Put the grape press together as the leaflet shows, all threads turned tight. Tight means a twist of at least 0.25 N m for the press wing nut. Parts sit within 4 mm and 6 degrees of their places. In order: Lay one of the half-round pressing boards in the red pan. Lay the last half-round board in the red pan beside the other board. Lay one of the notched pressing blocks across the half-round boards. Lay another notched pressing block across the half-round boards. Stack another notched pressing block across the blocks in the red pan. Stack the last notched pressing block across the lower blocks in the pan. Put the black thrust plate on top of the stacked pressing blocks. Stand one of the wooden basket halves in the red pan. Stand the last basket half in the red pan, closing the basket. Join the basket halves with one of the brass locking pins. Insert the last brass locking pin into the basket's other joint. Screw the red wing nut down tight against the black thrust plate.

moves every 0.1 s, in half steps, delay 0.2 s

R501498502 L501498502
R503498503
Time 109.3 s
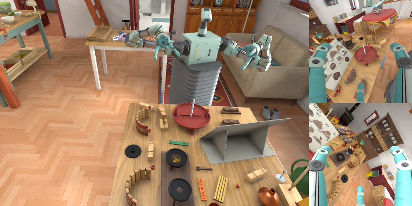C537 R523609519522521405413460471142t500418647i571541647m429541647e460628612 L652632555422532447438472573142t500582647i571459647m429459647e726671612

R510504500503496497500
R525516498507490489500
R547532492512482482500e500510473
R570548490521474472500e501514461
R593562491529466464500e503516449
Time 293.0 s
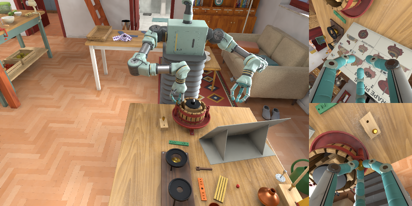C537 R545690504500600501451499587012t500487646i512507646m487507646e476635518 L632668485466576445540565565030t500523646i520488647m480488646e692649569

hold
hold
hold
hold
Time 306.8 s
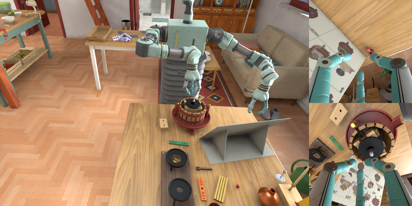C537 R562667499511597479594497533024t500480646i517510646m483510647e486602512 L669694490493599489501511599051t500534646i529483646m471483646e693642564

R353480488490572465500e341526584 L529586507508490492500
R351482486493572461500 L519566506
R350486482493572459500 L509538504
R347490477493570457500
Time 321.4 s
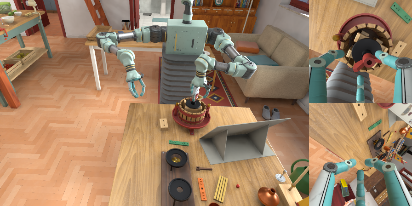C537 R481668489531577444537436432024t500480646i517510646m483510647e418616576 L574679508501600497447498415082t500548647i543475646m457475646e643631514

L516500582500454502500
L541500561500454502500t500498500e529486507
L555498535500454500500t500497500e551492512
L559498501500454500500t500496500e556494517
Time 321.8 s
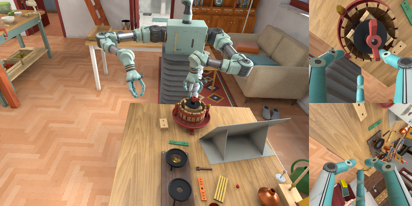C537 R481668489531577444537436432024t500480646i517510646m483510647e418616576 L569679520502600497469498405086t500554647i543475646m457475646e637626511

L554498471500454500500t500496500
L533500446500454500500
L510500429500454500500
L479500423500454500500
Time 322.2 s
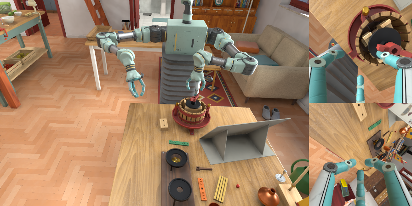C537 R481668490531577444537436433024t500480646i517510646m483510647e418616576 L577680523502600497493498400083t500550647i543475646m457475646e645625513

L451498427500454500500
L424498447500454500500t500502500
L409498469500454500500
R501496502 L405498501500454500500t500503500e405490476
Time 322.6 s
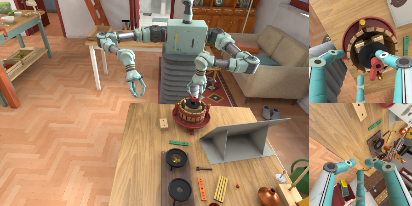C537 R482668489531577444537436433024t500480646i517510646m483510647e418616576 L576680512503600498518498402082t500548647i543475646m457475646e645623513

L414498527498454501500
L434498553498454501500
L458498566498454501500
L490498568500454500500
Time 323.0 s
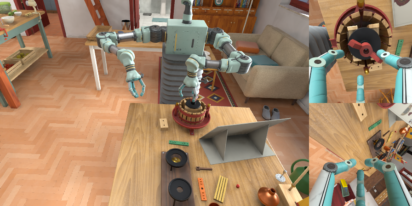C537 R481668489531577444537436432024t500480646i517510646m483510647e418616576 L562680509503600499541498409085t500552647i543475646m457475646e631621509

L517500561500454500500t500497500
L544500541502454500500t500496500
L560500516500454500500
L565498484500454500500t500498500
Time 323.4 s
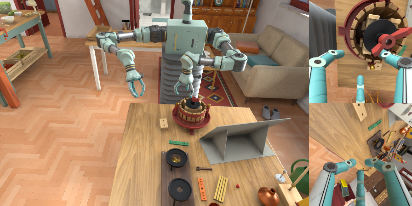C537 R481668489531577444537436432024t500480646i517510646m483510647e418616576 L557680518503600499562497422085t500552647i543475646m457475646e625617507

L560498454500454500500e569500512
L541498427500454500500
L520500412500452500500t500502500
L488498409500454500500
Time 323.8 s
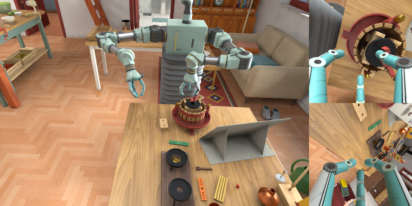C537 R481668489531577444537436433024t500480646i517510646m483510647e418616576 L566680518503600500579497439082t500547647i543475646m457475646e633614509

L463498413500454502500t500503500
L438498432500454502500
L424498456498454501500t500502500
L421498488498454500500
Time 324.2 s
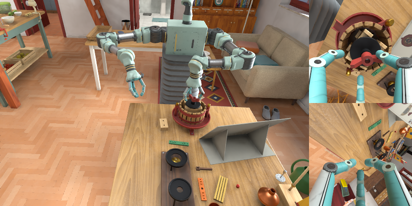C537 R482668489530577444537436433024t500480646i517510646m483510647e418617576 L567681505503600501592498461083t500549646i543475646m457475646e635614509

L427498514498454500500
L448498539500454500500
L473500555500454502500t500497500e472490498
L507498559500454502500t500496500e502490500
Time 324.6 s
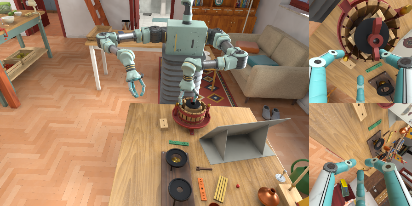C537 R481668489531577444537436432024t500480646i517510646m483510647e418617576 L555681499503600502599497485086t500553647i543475646m457475646e623612507

L535498553500454502500
L562500533500454500500
L577500512500454500500
L579500486500454500500
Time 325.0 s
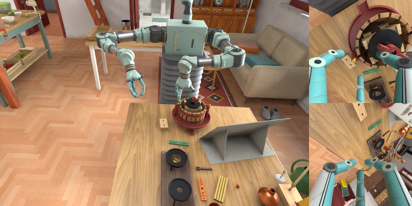C537 R481668489531577444537436432024t500480646i517510646m483510647e418616576 L553681507502600502600498509083t500549647i543475646m457475646e621610507

L571498467500456500500
L552498461500468500500t500502500
L533498465500480500500t500503500
L518498477
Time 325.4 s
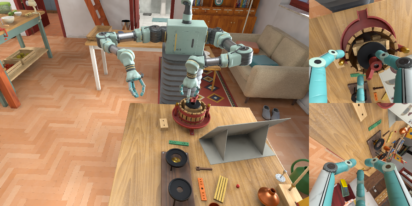C537 R482668489531577444537436433024t500480646i517510646m483510647e418616576 L564681507502600502595498532082t500548646i543475646m457475646e632608508

hold
Lt500502500
hold
hold
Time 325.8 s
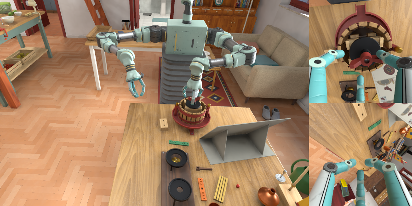C537 R481668489531577444537436433024t500480646i517510646m483510647e418616576 L568681503501600503591498541083t500550646i543475646m457475646e635607509

L506498501500492500500t500495500i496503500m504503500
L508500500500486502500
L510502500500486502500t500495500i496503500m504503500
L510502502t500495500i496502500m504502500
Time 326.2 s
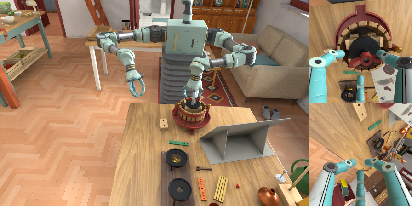C537 R481668489531577444537436432024t500480646i517510646m483510647e418616576 L568681502502600503591498542081t500549647i542476646m459476646e636607509

L509504506500504500500t500495500i496502500m504502500
L510504509500518500500t500495500i496502500m504502500
L510504509500534500500t500495500i496502500m504502500
L510502509500548500500t500495500i496502500m504502500
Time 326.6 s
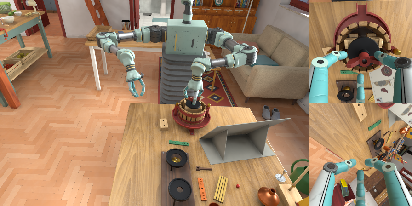C537 R482668489531577444537436433024t500480646i517510646m483510647e418616576 L569682503501600503589498546070t500544647i537479646m463479646e637607510

L511502507500556500500t500495500i496502500m504502500
L511502507500560500500t500495500i496502500m504502500
L509502504500562500500t500495500i496502500m504502500e510530502
L509500504500562500500t500495500i496502500m504502500
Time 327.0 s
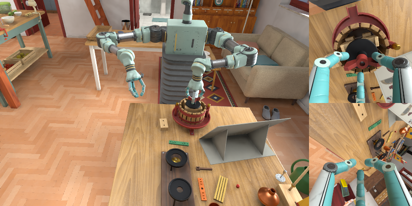C537 R481668489531577444537436433024t500480646i517510646m483510647e418616576 L571683504502600502597498523060t500538647i533481646m468481646e638609510

L508500502500562500500t500495500i496502500m504502500
L506500501500562500500t500495500i496502500m504502500
L504498501500562500500t500495500i496503500m504502500
L501498502500562502500t500495500i496503500m504502500
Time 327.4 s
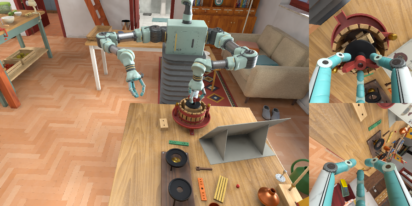C537 R482668489531577444537436433024t500480646i517510646m483510647e418616576 L572683504503600502600498490049t500533647i528483646m472484646e639613510

L500498502500562502500t500494500i496502500m504502500
L500498502500562502500t500494499i496502500m504502500
L500498502498562500500t500494499i496502500m504502500
L501498502498562500500t500494499i496502500m504502500
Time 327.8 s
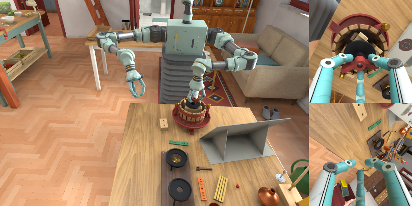C537 R482668489531577444537436433024t500480646i517510646m483510647e418616576 L572683504503600501591498459039t500528647i524486646m477486646e640616511

L501498504500560500500t500494499i496502500m504503500
L501498504500562500500t500494499i496502500m504503500
L501498504500578500500t500494499i496503500m504503500e499534504
L501498502500596500500t500494500i496503500m499500500
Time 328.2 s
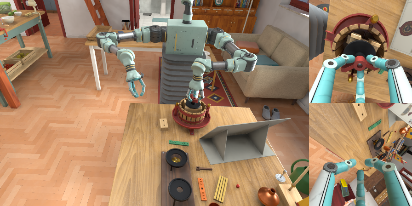C537 R481668489531577444537436433024t500480646i517510646m483510647e418616576 L572683504503600500573498432030t500524647i519488646m481488647e640618511

L501498502500614500500t500494500i501500500
L501500502500620500500t500493499
L501500502500618500500t500492499
L499500504500610500500t500492499
